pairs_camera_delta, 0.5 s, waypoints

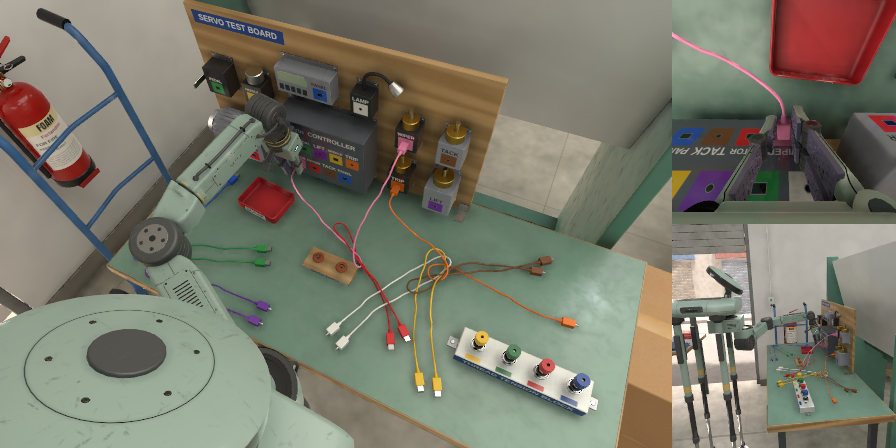R -113 -153 1231, 17 37 92, -89 -34 30, 18. Base. Camera 1008, -6 -56 -83

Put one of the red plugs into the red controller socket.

position x=+0 y=+1 z=-1 rotation rx=-0.6 ry=-0.1 rz=+0.7 grip=+14 | base forward=+0 left=+0 turn_left=+0.0
